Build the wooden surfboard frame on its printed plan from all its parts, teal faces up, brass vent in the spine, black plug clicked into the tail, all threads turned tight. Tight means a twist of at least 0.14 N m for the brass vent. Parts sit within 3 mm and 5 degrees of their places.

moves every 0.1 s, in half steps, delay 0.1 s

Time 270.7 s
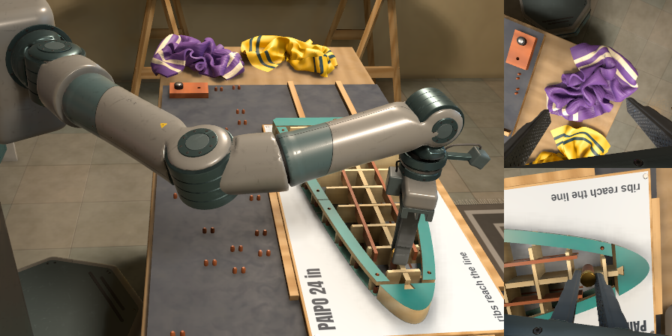C534 R572669434500600500473500404024e489620425 L469632669500600500441500581128e387578687

R500500500501644498500
R500500500501646498500
R500500500501646498500
R498500499501646498500
R498500499501644498500
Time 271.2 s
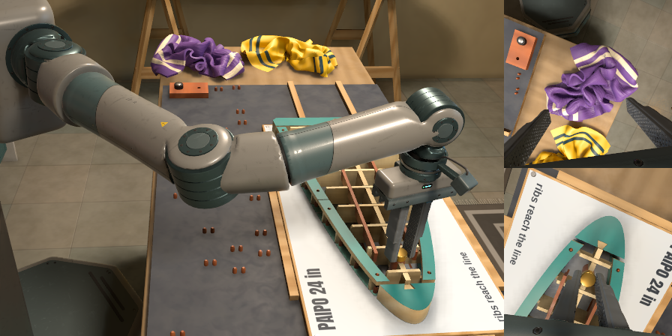C534 R572669434500600500403500475024e489620425 L469632669500600500441500581128e387578687

R498500499501644498500
R498498499501644498500
R498498499500644500500
R498498499500638500500
R498498499500598500500
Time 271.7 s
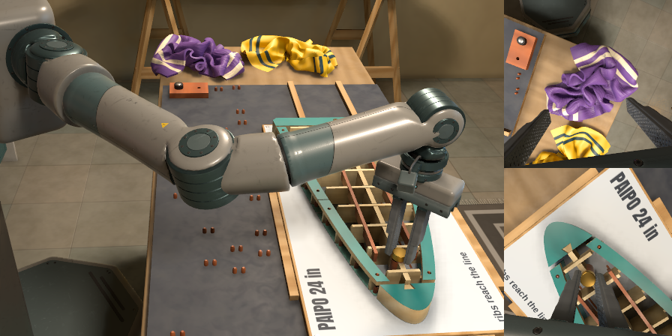C534 R573669434500600500429500570024e490620426 L469632669500600500441500581128e387578687

R497498500500554500500
hold
hold
hold
hold
R496498499500500500510
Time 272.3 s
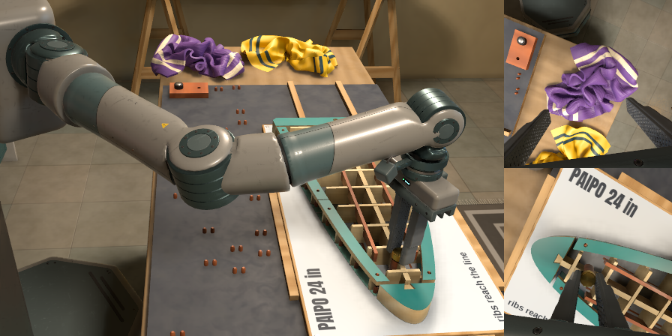C534 R573669434500600500456500590024e490620426 L469632669500600500441500581128e387578687

R496498499500500500509
hold
R497498500
R497496500500492500500
R497496500500476500500
R497496500500446500500
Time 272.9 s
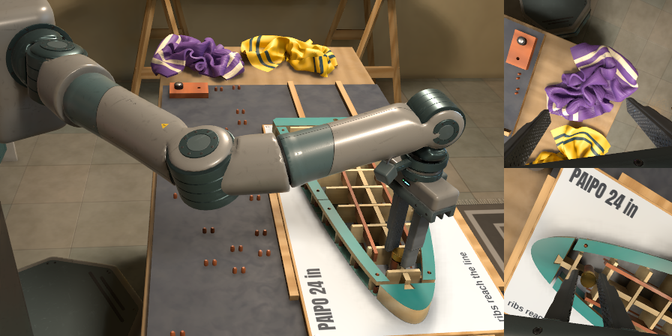C534 R572669434500600500455500589033e490620426 L469632669500600500441500581128e387578687

R497496500501410498500
R497498500500380497500
R497496500500364497500
R497496500498358499500
R497496500498358499500
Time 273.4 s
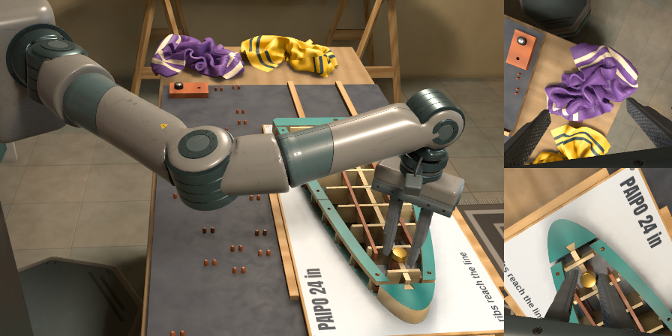C534 R573669434501600500411500545033e489620425 L469632669500600500441500581128e387578687

R497498500498356499500
R497498500498356499500
R497498500500356500500
R497496500500358500500
R497496500500358500500
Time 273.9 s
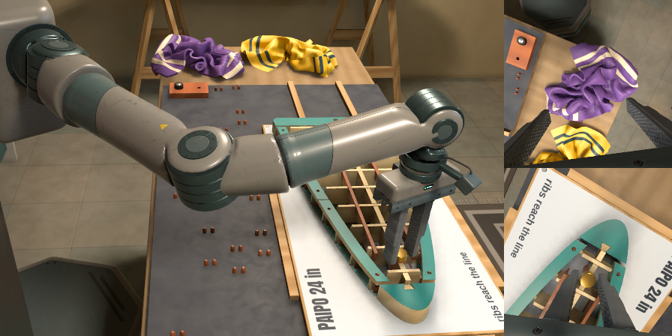C534 R573669434501600500416501446033e489621425 L469632669500600500441500581128e387578687

R497496500498358499500
R497498500498356499500
R497498500498356499500
R497498500500356500500
R497496500500358500500
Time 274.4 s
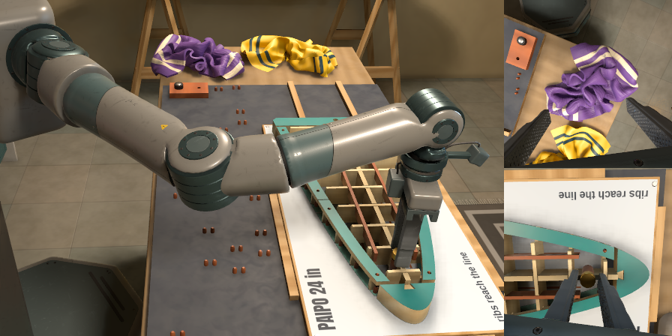C534 R573669434501600500504500400033e489621425 L469632669500600500441500581128e387578687

R497496500500358500500
R496496502500356500500
R496498502500356500500e503494502 Le506504499
R497498500500356500500
R497496500501358498500
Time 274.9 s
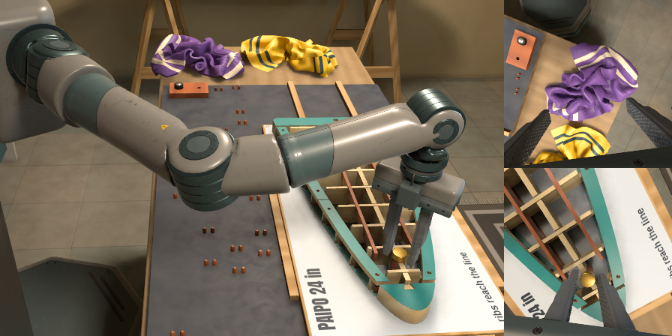C534 R573669434500600500588500453033e490621426 L469632669500600500441500581128e387578687

R497496500498358499500
R497496500498382499500
R497498500498426499500
R497498500500466500500
hold
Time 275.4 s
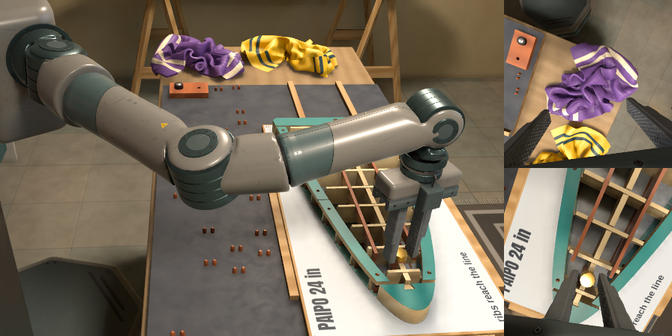C534 R573669434500600500592499540033e489620425 L469632669500600500441500581128e387578687

R497496500500498500467
hold
hold
hold
R497496500500524500500
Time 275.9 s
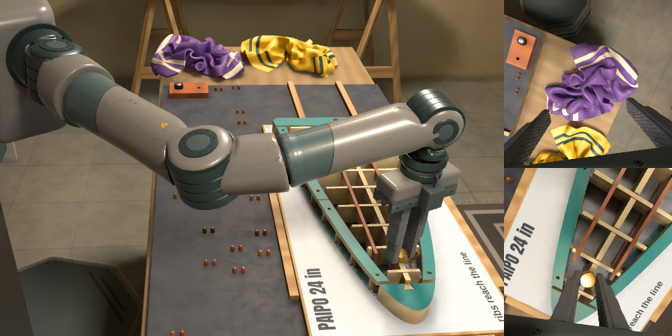C534 R572669434500600500590500544024e489620425 L469632669500600500441500581128e387578687

R497496500501566498500
R497496500501604498500
R497496500500626500500
R497496500500632500500
R497496500501634498500
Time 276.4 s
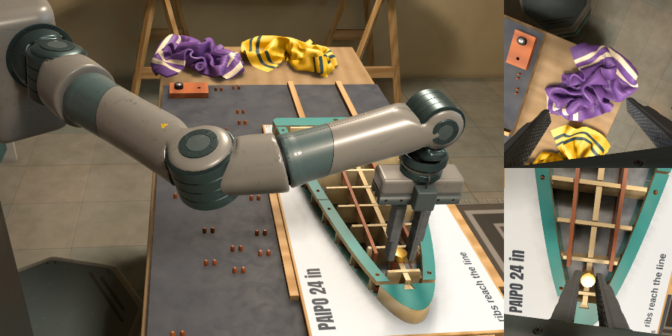C534 R572669434500600500600500497024e489620425 L469632669500600500441500581128e387578687

R499496502501634498500
R499496502501636498500
R499496502501636498500
R499496502501636498500
R497496500501636498500
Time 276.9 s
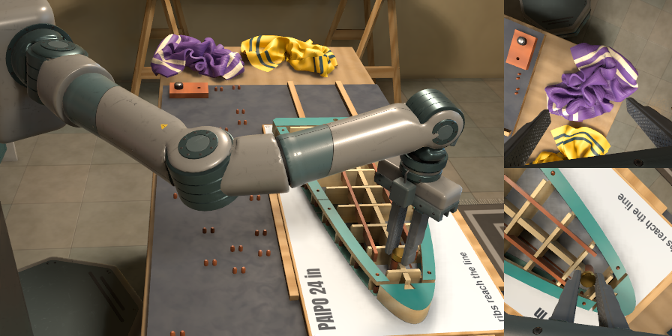C534 R572669434500600500554500416024e489621425 L469632669500600500441500581128e387578687

R497496500501634498500
R498496499501634498500
R498496499501636498500
R500496500501636498500
R500496500501636498500
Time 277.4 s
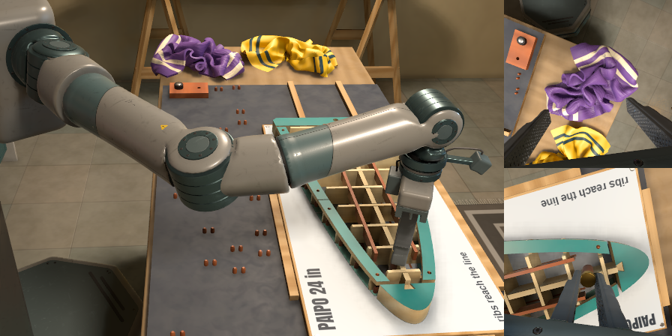C534 R572669434501600500460500408024e489621425 L469632669500600500441500581128e387578687

R500494500501636498500
R498494499501636498500e504496505
R498494499501636498500
R498494499501634498500
R498494499501634498500
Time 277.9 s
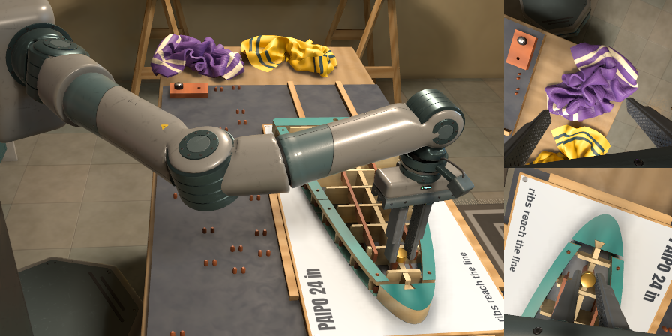C534 R572669434500600500402500483024e489621425 L469632669500600500441500581128e387578688

R497494500501636498500
R497494500500636500500
R497494500500636500500
R497494500500612500500
R497494500500570500500
